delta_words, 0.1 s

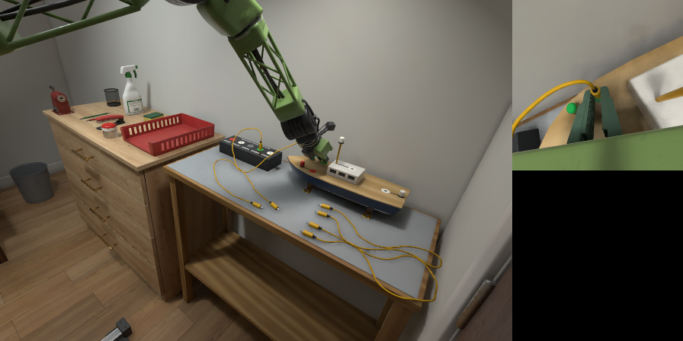R 276 409 861, 56 70 44, 62 1 -79, 12. Base. Camera 1345, 3 48 88, 100 -6 0

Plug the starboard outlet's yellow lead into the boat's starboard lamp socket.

R down 16 tipaway 0 close 12 B500500500
